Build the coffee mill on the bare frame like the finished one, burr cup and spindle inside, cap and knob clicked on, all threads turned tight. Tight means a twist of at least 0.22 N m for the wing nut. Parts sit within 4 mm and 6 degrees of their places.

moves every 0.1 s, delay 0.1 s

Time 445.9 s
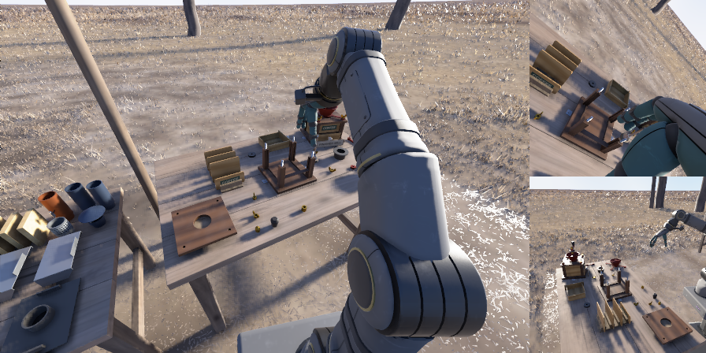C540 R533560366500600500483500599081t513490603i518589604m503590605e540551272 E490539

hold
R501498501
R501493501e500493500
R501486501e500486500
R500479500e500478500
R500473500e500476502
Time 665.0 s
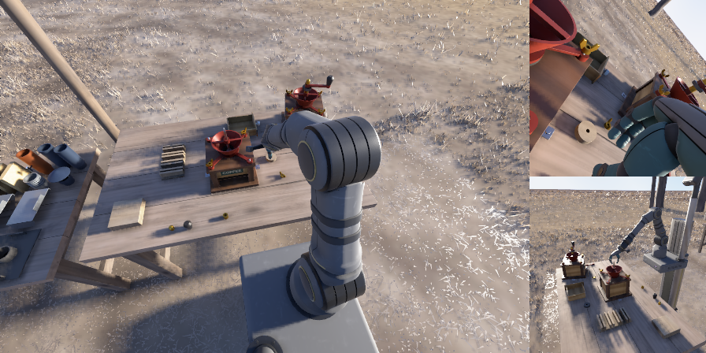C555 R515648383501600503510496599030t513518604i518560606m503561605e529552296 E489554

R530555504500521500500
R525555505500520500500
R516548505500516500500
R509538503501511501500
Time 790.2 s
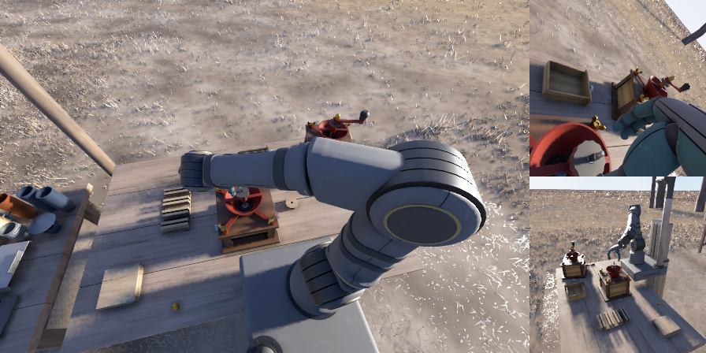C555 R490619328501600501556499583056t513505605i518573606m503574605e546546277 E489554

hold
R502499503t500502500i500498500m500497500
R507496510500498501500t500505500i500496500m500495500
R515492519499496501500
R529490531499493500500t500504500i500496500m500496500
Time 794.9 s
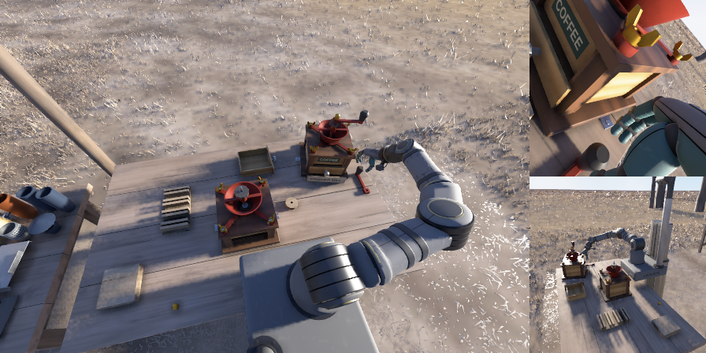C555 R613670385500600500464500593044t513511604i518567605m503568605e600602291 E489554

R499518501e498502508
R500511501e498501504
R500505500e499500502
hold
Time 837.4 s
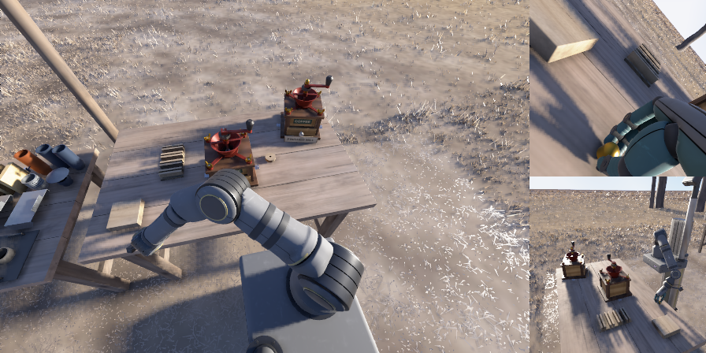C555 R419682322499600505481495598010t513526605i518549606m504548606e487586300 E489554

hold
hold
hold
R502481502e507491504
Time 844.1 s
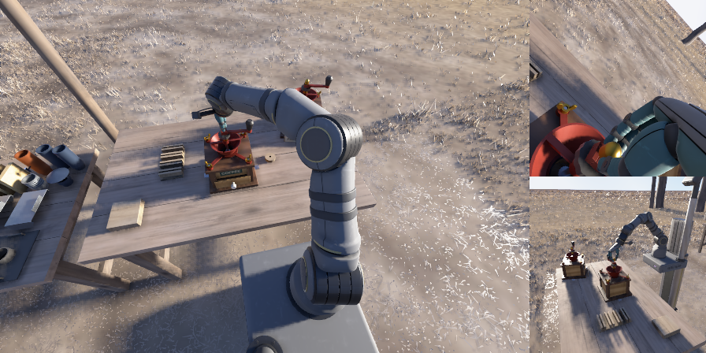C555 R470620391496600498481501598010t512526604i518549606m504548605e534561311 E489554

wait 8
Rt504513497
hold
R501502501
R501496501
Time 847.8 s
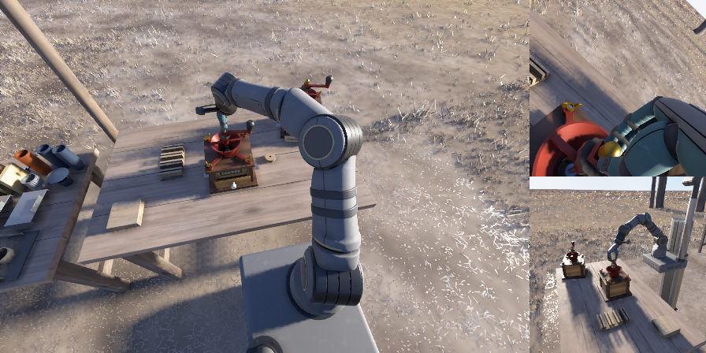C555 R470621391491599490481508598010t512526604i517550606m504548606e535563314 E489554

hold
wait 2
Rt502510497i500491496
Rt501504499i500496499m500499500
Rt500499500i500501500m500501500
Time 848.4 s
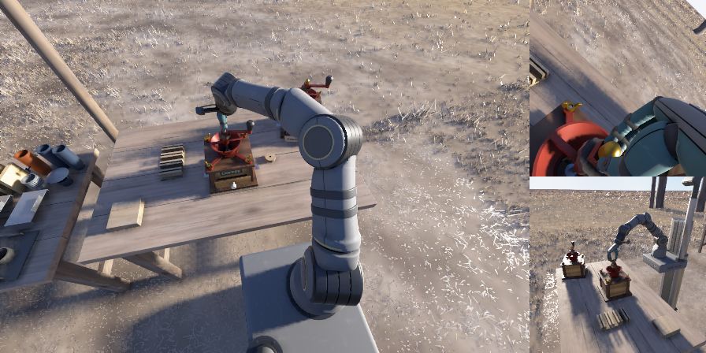C555 R470621391491599490481508598010t512526605i518550606m504548606e535563314 E489554

Ri499501500
Rt500498500i499502500m500502500
R500498500t500498500i500502500m500503500
R500493500t500496500i500505500m500506500
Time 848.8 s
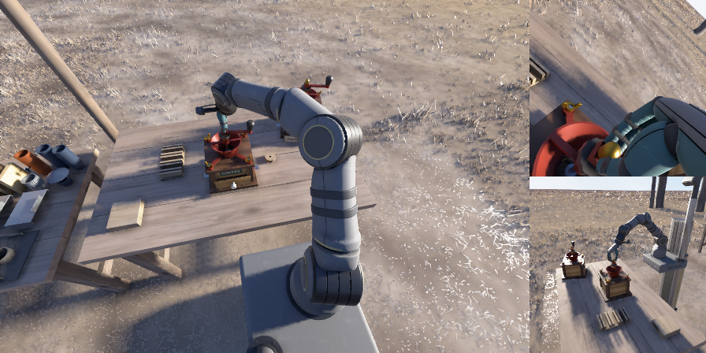C555 R470621391491599490481508598014t512524605i517552606m504549606e535563314 E489554

R500487500t500492500i500509500m500512500
R501484500t501495500m500509500
R501484500
hold
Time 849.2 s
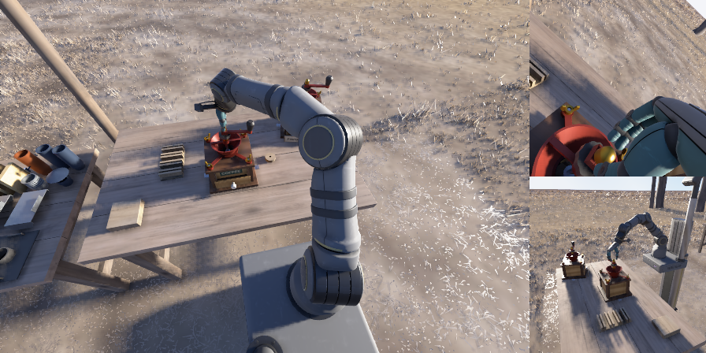C555 R470618391491599490481508598029t512518605i517559606m504559606e535563313 E489554

R501494501
hold
hold
R501500500
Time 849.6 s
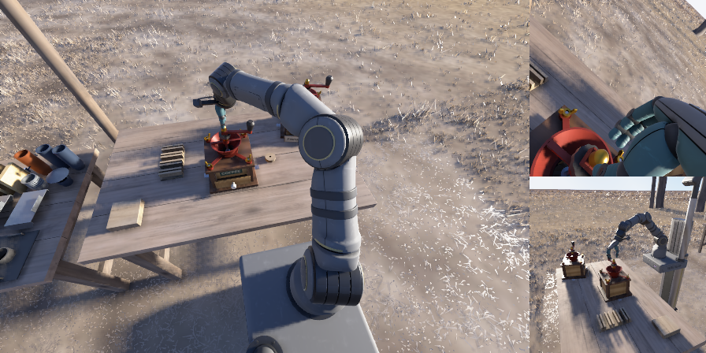C555 R470615391491599490481508598031t513517605i517561606m504561606e535562313 E489554

Rt501507500i501494500m500494500
Rt502519499i501483498m500483498
Ri500483498
Ri499486497
hold
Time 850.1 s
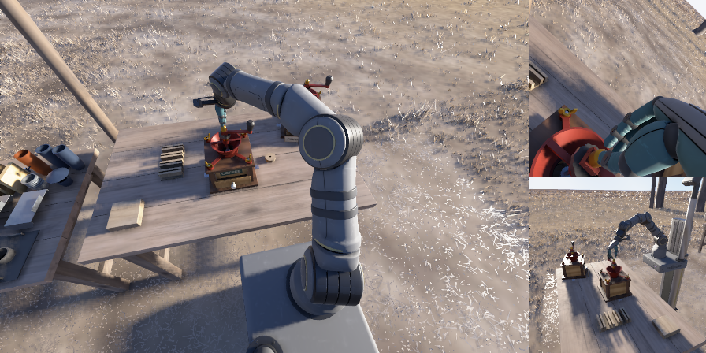C555 R470615391491599490481508598000t515534604i518545604m504545604e535562313 E489554

Ri500497499
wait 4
R500501499502500499500
R499501498504500497500
R499502498506500495500
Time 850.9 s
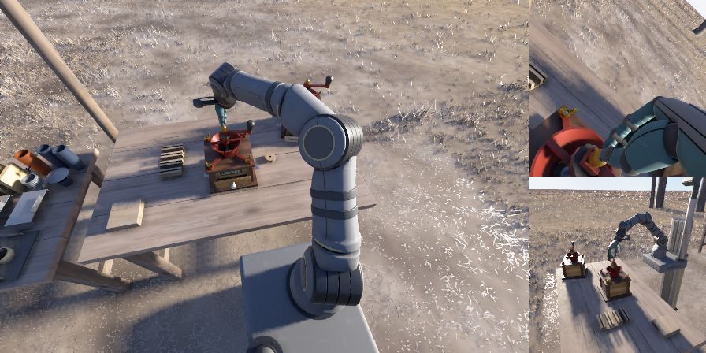C555 R470616391491599490481508598000t514534604i518544604m504544604e535562313 E489554

R499502498507500495500
R499502498506500495500
R499502498505500496500
R500505499
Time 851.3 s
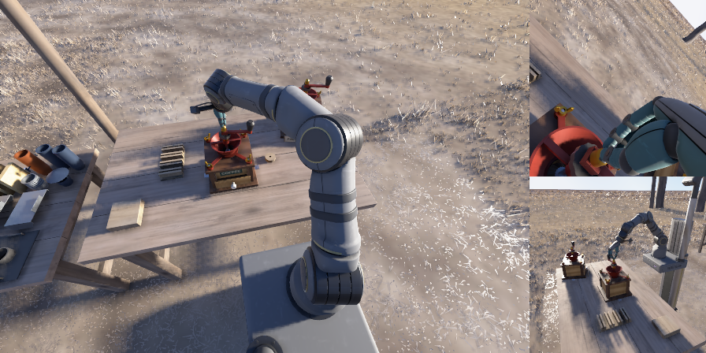C555 R470616391497600498481502598000t514534604i518544604m504544604e533560310 E489554

R501509500
R501512500m499501501
R501514500m499504503
R501514500t500503499m499506505
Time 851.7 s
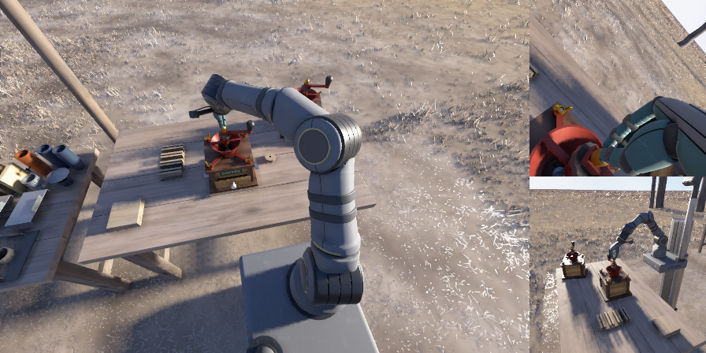C555 R470618391499600501481499598000t514534604i518544604m504542602e532560310 E489554

Rt500505498i500497499m499508507
Rt500506497i499495498m499510507
Rt500508496i499493497m500512507
Rt500510496i499492496m500514508
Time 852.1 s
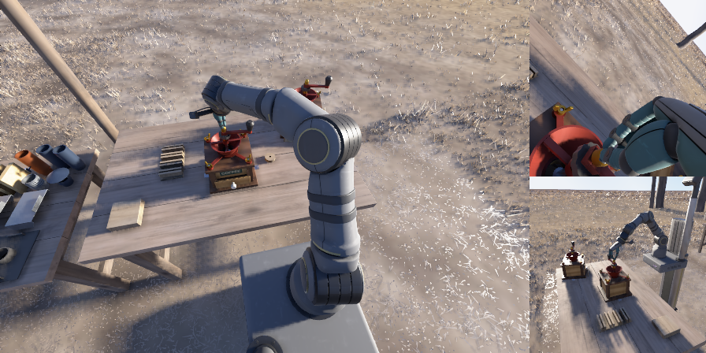C555 R469618391499600502481498598000t514534604i518543604m503541602e532560310 E489554

Rt500512495i499490495m501516508
R501511501t501506498i499489494m501517508
R501506501t501502500i499488493m501519508
R501499501t501501500i500486492m500520508
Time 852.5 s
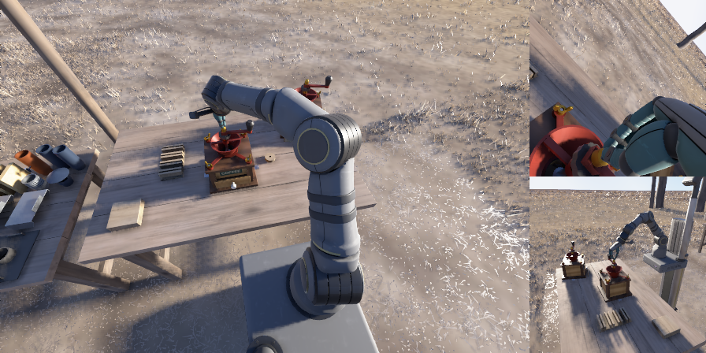C555 R469618391499600502481498598000t513536603i516544604m504542602e532560310 E489554

R501491501i500490495m498520508
R501487501t501503499i499499500m496518507
R501489501i499502501m497502501
R501493500i500502501m500488496
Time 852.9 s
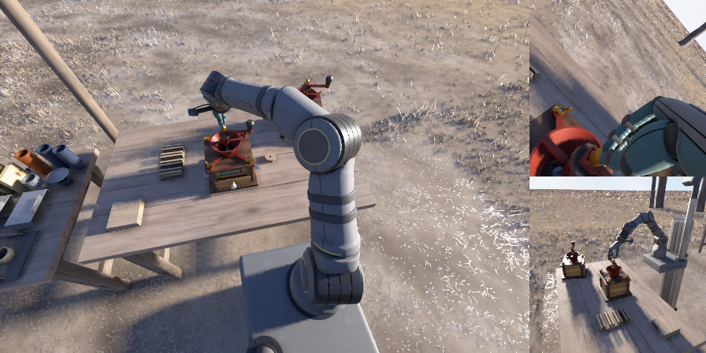C555 R470615390499600500481500598006t513532604i518540602m502561610e532559309 E489554

Rm502484494
hold
Rm501494497
R504500500
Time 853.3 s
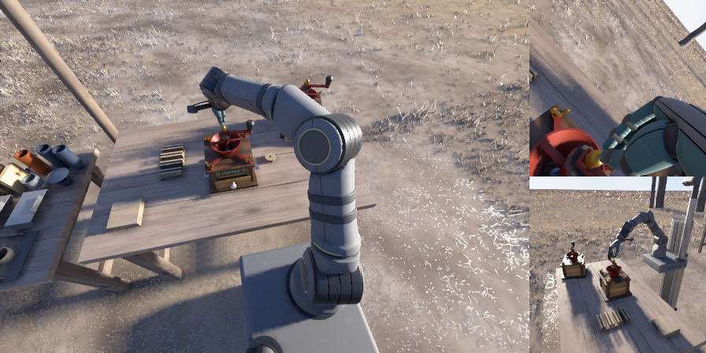C555 R470614390499600500481500598000t513534604i518543603m503546605e532559309 E489554

R513501498500500499500e509497497
R520503496
R520508496
R513514498
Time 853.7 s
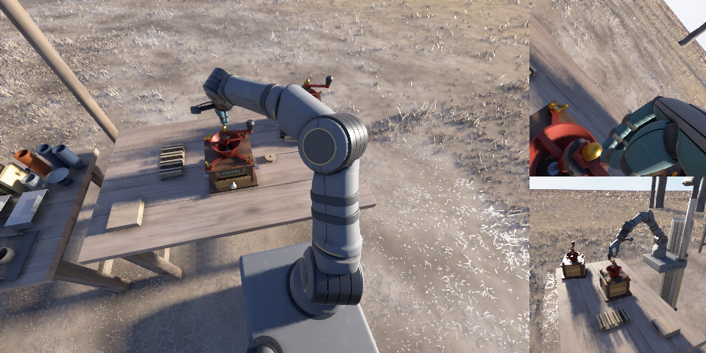C555 R473614390500600500481500598000t513534604i518543603m503544604e535558308 E489554

R505518500
R499517501
R494511501
R494503501
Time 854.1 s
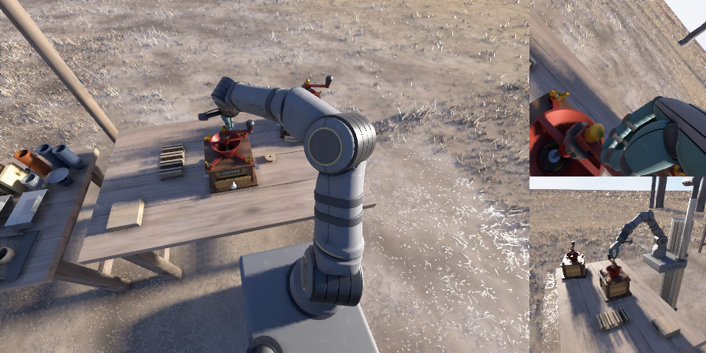C555 R476620389500600500481500598000t513534604i518543603m503544604e536558307 E489554

R499494501
R504488500i499499500
R507481499
R506480499
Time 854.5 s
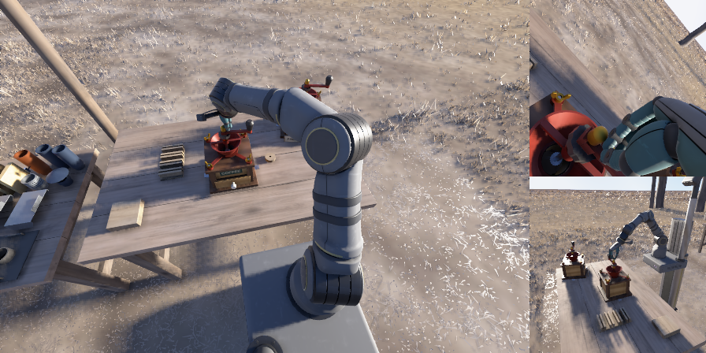C555 R475618389500600500481500598000t513534604i518543604m503544604e536557307 E489554

R504485499
hold
hold
hold
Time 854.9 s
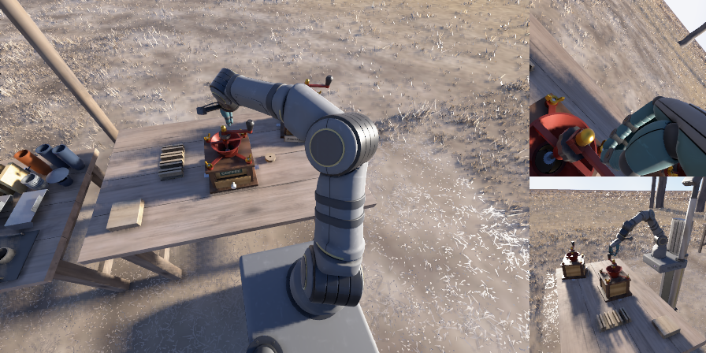C555 R477614389500600500481500598000t513534604i517543604m503544604e536557306 E489554

R512488497t499494500i501508501m500507501
R523477493t499488500i501514501m500512501
R533466490t499483500i501518501m500517501
R535464489t500481501i500519501m500518501
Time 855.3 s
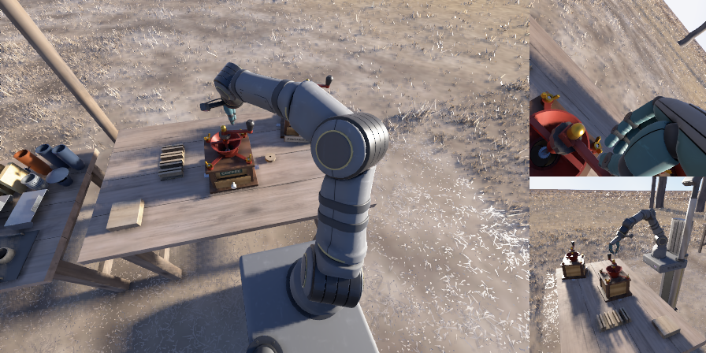C555 R483607387500600500481500598018t512524604i518555605m503555605e539553300 E489554

R533466489t500481500i500518500m500519500
R528471491t500481500i500518500m500518500
R518481494t500485500i500514500m500514500
hold
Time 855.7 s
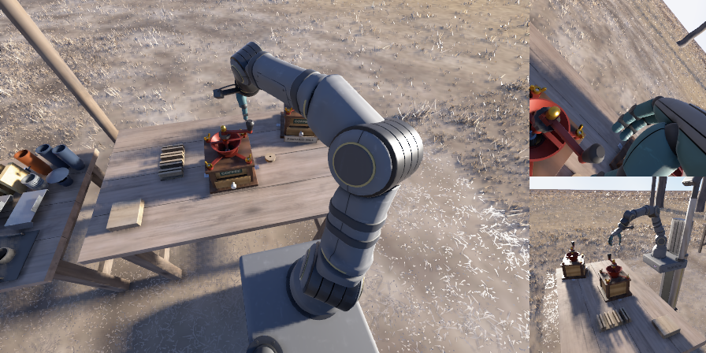C555 R492597384500600500481500598057t512505605i518575605m503575605e541550293 E489554

Rm500504500
hold
hold
hold
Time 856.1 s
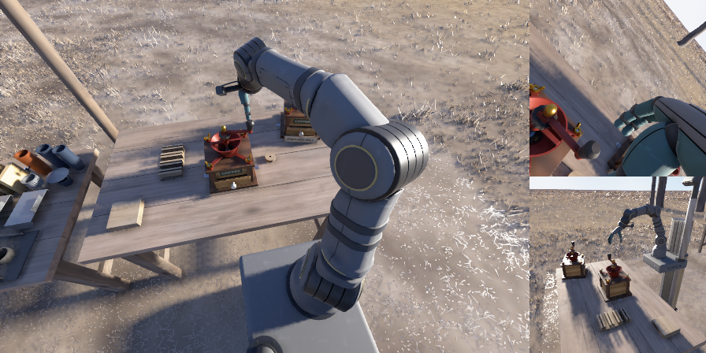C555 R493596383500600500481500598070t512498605i518580605m503580605e542549291 E489554

hold
hold
hold
hold
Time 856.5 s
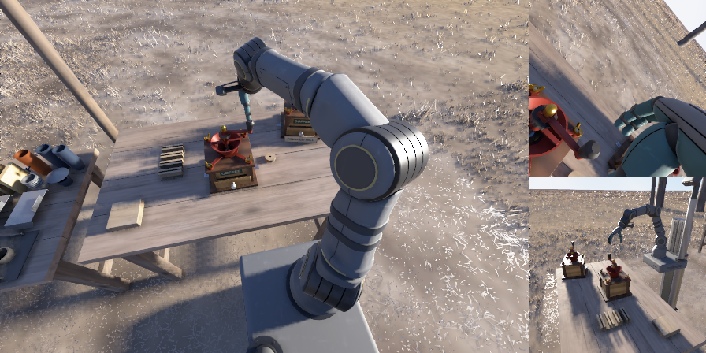C555 R493596383500600500481500598070t512498605i518580605m503580605e542549291 E489554

done
